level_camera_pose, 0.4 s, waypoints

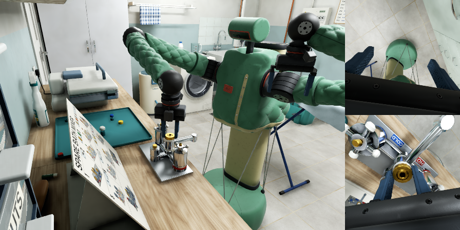R 0 415 743, 0 100 1, 98 0 -17, 37. L 416 227 743, 0 100 1, -96 0 29, 110. Base. Camera 1384, 1 41 91, 100 -2 0
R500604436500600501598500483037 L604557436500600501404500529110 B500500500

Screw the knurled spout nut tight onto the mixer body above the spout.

R500604435500600500570500429027 L604557436500600500405500530110 B500501500
